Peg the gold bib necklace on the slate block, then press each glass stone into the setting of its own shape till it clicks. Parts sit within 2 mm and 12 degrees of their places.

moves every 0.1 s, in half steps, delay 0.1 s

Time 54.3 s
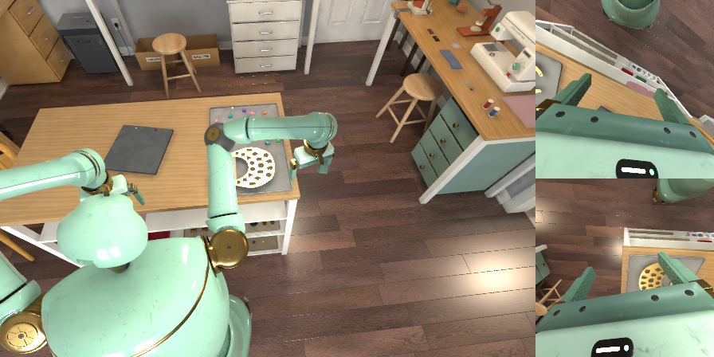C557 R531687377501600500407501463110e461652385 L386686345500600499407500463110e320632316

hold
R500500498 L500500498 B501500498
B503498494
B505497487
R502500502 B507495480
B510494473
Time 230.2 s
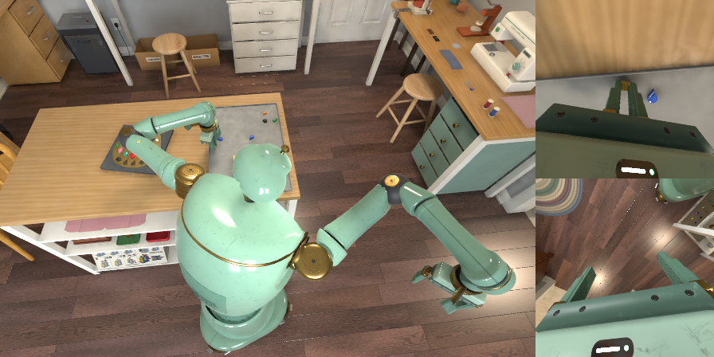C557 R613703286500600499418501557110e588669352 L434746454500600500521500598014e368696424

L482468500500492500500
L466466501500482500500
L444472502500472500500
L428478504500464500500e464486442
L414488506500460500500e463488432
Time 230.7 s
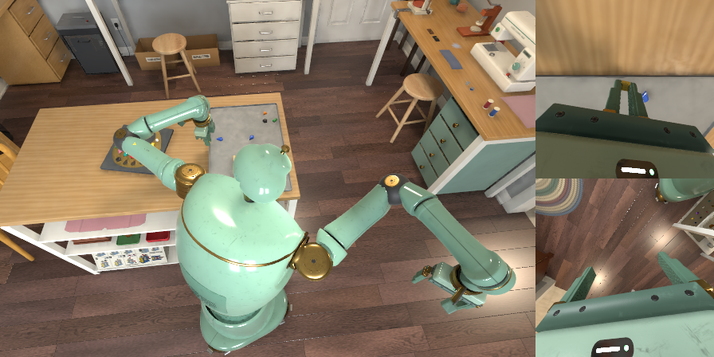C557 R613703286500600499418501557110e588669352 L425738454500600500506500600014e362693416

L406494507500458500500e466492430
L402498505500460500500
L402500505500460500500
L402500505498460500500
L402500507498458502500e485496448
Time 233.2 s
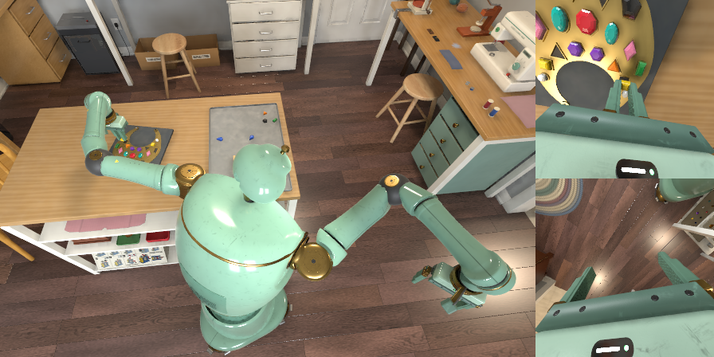C557 R613703286500600499418501557110e588669352 L331739460500600500401500513014e353689391

L504506499
L506512499498500500500
L504514499
L500512500
L500510500
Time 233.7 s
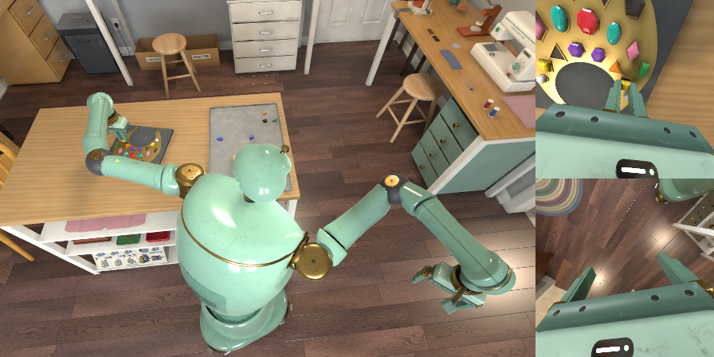C557 R613703286500600499418501557110e588669352 L332741460500600499401500513014e353689391

L500508498
L500510498
L500510500
hold
hold
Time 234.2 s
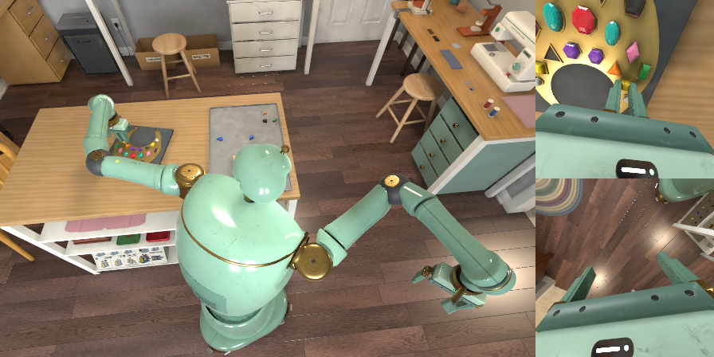C557 R613703286500600499418501557110e588669352 L331743460499600499401499513014e353690391

hold
L498500500500500500500
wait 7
L500500500500500500514
L500500500500500500505
hold
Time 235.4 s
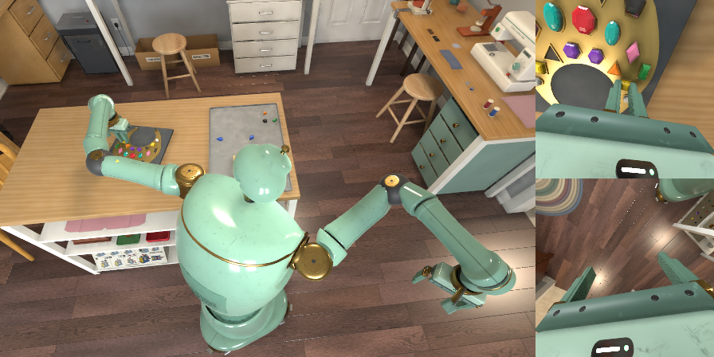C557 R613703286500600499418501557110e588669352 L331743460499600499401500513014e353690391

hold
L500498498
L500492498
L500484498
L500480500
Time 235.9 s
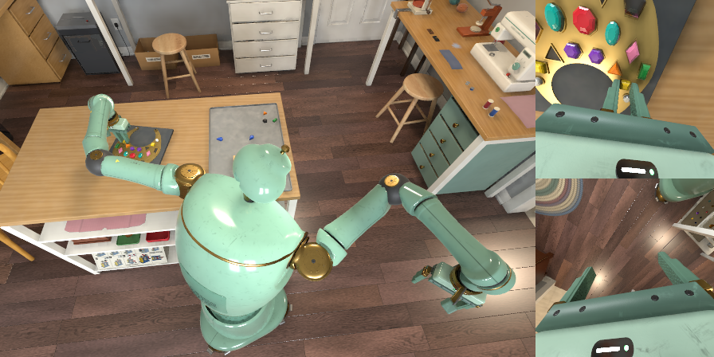C557 R613703286500600499418501557110e588669352 L331742460499600499401500513019e353689391

L504478499498502500500
L521480503
L541486507500504500500
L564490512500508500500
L583494515500510498500
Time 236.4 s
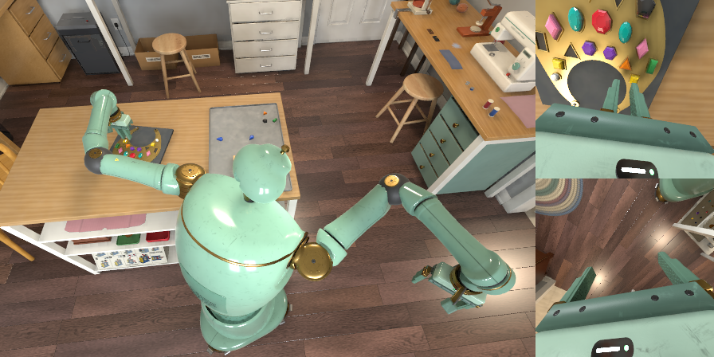C557 R613703286500600499418501557110e588669352 L337738461499600499401499516019e354687391

L599496519500510498500e503496508
L608498520500510498500e504500518
L612498521500512498500e505500526
L610500522500512498500e509496535
L610500522500510498500e509502539
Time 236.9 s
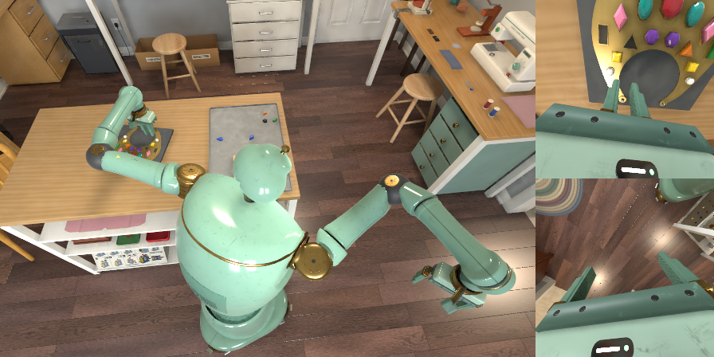C557 R613703286500600499418501557110e588669352 L364737466499600499403500525019e355685394

L612498521500510498500
L612496521502510498500
L610498522500510500500
L610498522500510500500
L610500522500510498500
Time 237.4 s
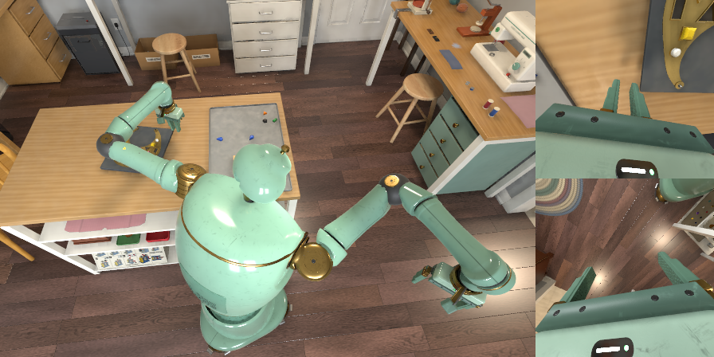C557 R613703286500600499418501557110e588669352 L393737473499600499406499534019e359686407

L610498522500510498500
L610498522500512498500
L612498521502512498500
L610498522502510500500
L610498522500510500500e577542576
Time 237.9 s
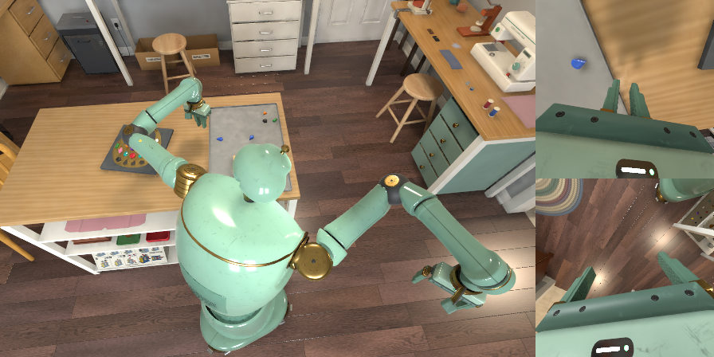C557 R613703286500600499418501557110e588669352 L422737479500600499410500543019e370696427

L610498522500510498500e580528568
L610496522502510500500e585522561
L608496520502510500500e590520554
L610498522502510498500
L610500522500510498500
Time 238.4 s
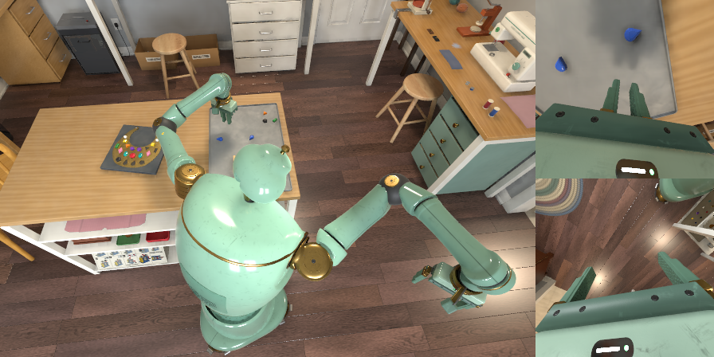C557 R613703286500600499418501557110e588669352 L451737485500600499414500551019e392705445

L610500522500510500500e598494535
L610498522502510500500
L610498524502510498500
L608498524502510498500
L606500522502510498500
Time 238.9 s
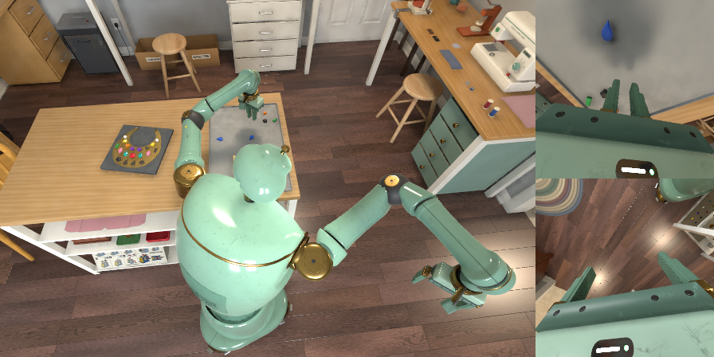C557 R613703286500600499418501557110e588669352 L481737491500600498419501559019e420704454

L600504521504510497500
L585518519502510498500
L567528515502510500500
L544530510502508500500
L525522507504506497500
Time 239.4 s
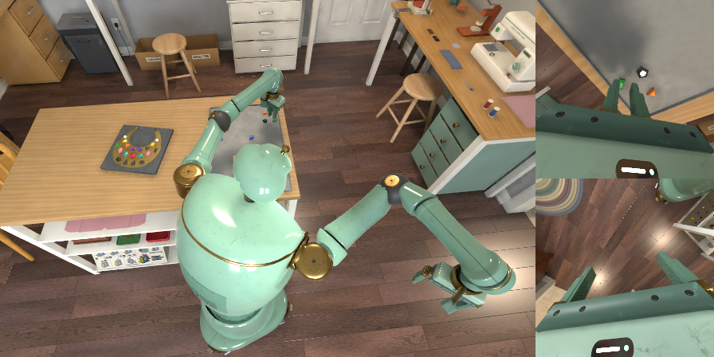C557 R613703286500600499418501557110e588669352 L503741495499600499425500566019e447704453

L511512505
L502504502
L498500500500500500500
hold
hold
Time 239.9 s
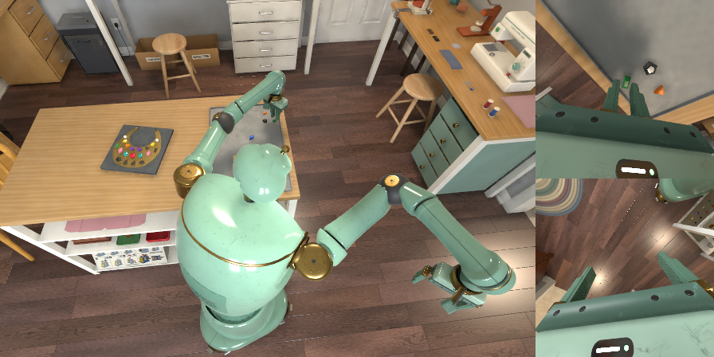C557 R613703286500600499418501557110e588669352 L505743496500600499426500567019e451705452

L496502499
L492506497500502500500
L490512497
L492516497502502500500
L496516499
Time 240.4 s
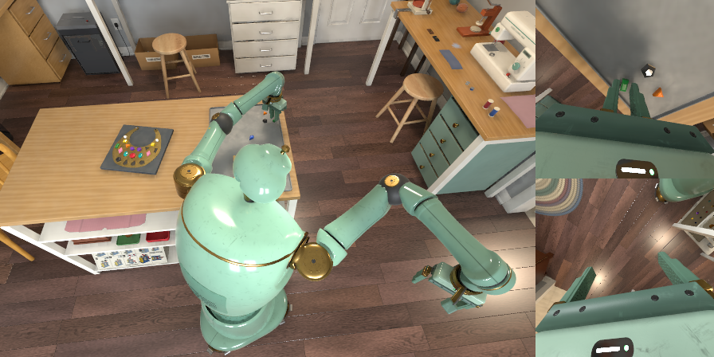C557 R613703286500600499418501557110e588669352 L504745496500600500427500568019e449706452

L500514500e502516498
L500512500
L500510498
L500502502
L503500504
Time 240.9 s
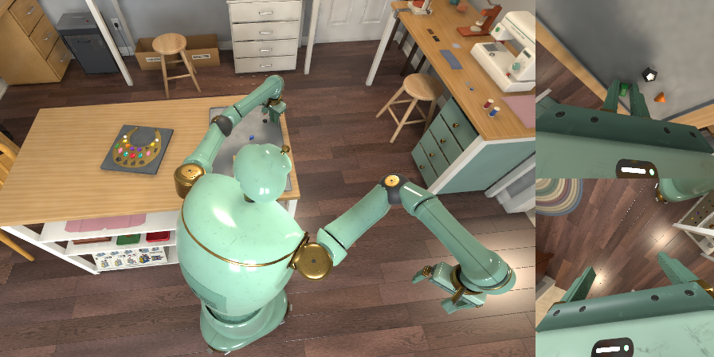C557 R613703286500600499418501557110e588669352 L504749496500600500427500568019e448710452

L504498501
hold
hold
L498498500500500500481
hold
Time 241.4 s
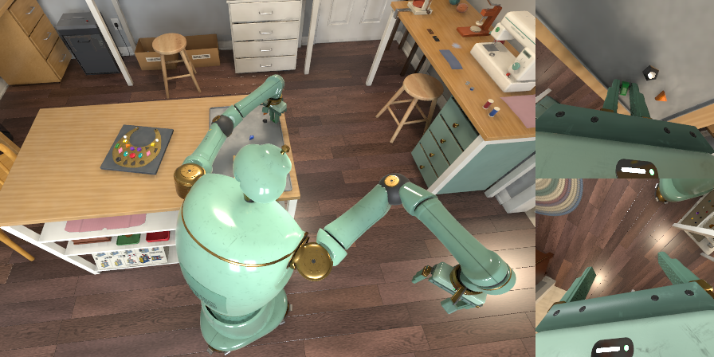C557 R613703286500600499418501557110e588669352 L504748496500600500427500568018e449709452

hold
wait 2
L500492498
L500484498
L500476498
L496470499
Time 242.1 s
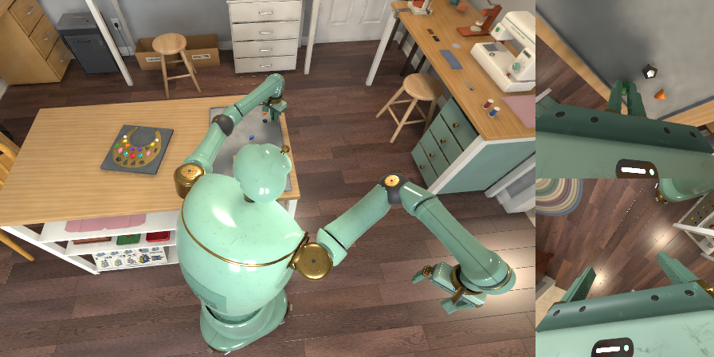C557 R613703286500600499418501557110e588669352 L504746496500600500427500568011e449709452

L479466493500498500500
L459462483500494500500
L436466476498492500500
L419474469498488500500
L404486462498486500500
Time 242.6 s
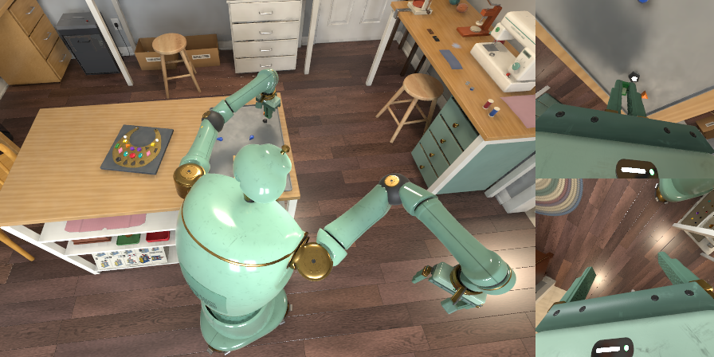C557 R613703286500600499418501557110e588669352 L493737492501600501423500564011e434705455

L393496458496488501500
L387502457496488501500
L389502456496486501500
L389502456496486503500e391498468
L389502458496488503500
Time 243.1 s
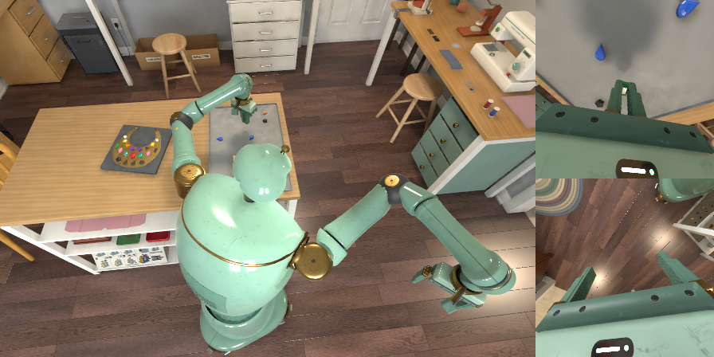C557 R613703286500600499418501557110e588669351 L468737483501600501417500555011e408704452

L390502460498488500500
L389500458498486500500
L389500458498486500500
L389502458498486500500
L391502458498488500500
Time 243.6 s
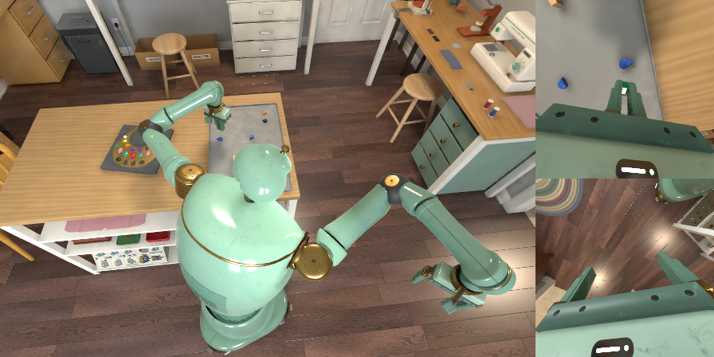C557 R613703286500600499418501557110e588669351 L439737472501600501411500545011e381701438

L389500458498488500500
L389500458498486500500
L390500460498486500500
L392500460500488502500
L392500460500488502500e460476396
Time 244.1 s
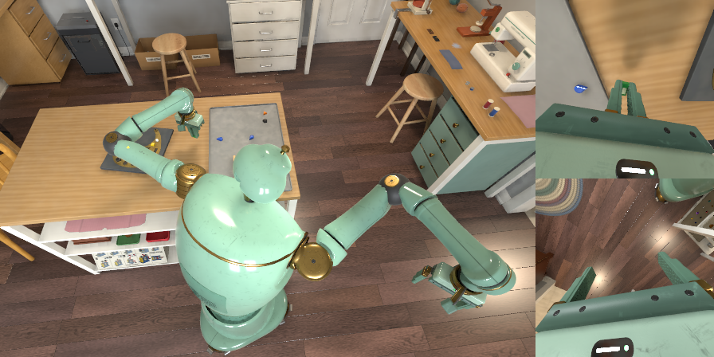C557 R613703286500600499418501557110e588669351 L411737461501600500406501534011e361690412

L392500460500486500500e471488403
L392500460498486500500e477492404
L394500462498486500500e484496413
L400502465500488502500e490502423
L415506469500488502500e494504438
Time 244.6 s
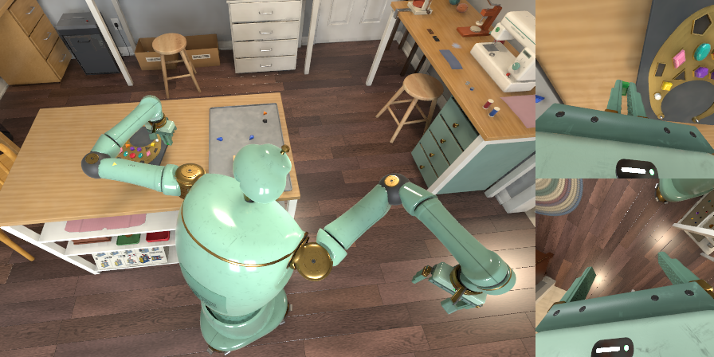C557 R613703286500600499418501557110e588669351 L380737450501600500402501522011e353687382

L432510475500488502500e498506454
L453510484500488500500e500506472
L470510490500492500500e500506484
L485506494
hold
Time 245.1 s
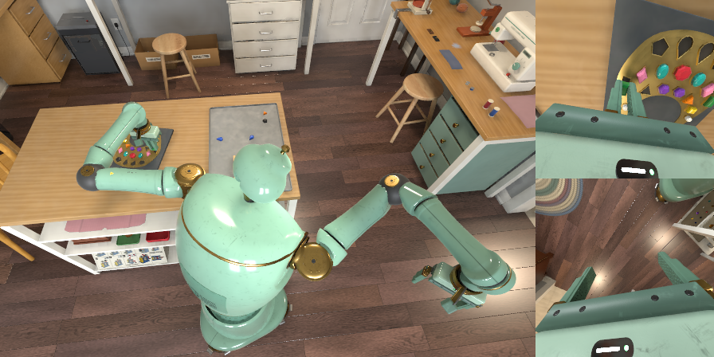C557 R613703286500600499418501557110e588669352 L369739446501600500401501514011e352688375

hold
hold
L500502502500498502500
L500508502
L500510500500498502500
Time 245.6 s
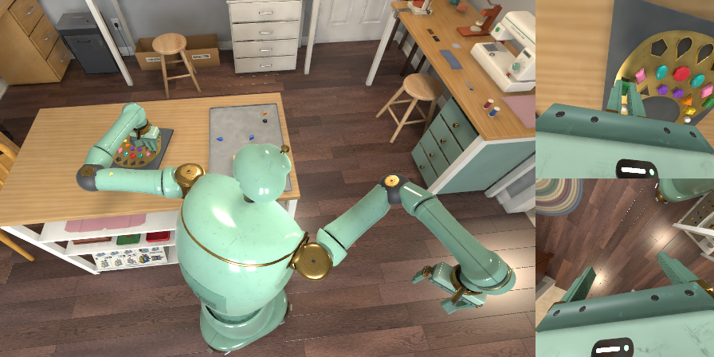C557 R613703286500600499418501557110e588669352 L369740446499600500401499513011e352688375

L502510500
L500510500
L500510500
L500510500
L500510498
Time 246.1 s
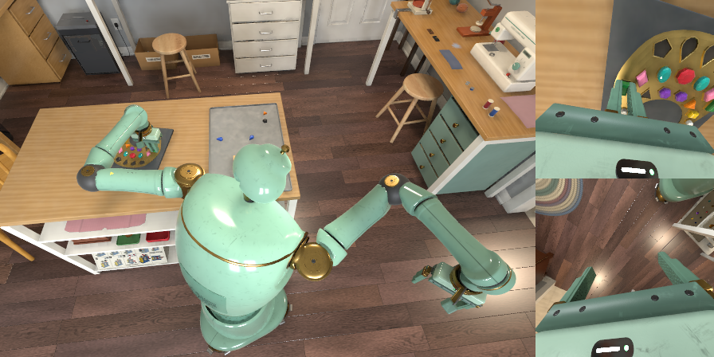C557 R613703286500600499418501557110e588669352 L369743446499600500401499513011e352689375

hold
hold
L500506500
hold
L500500500
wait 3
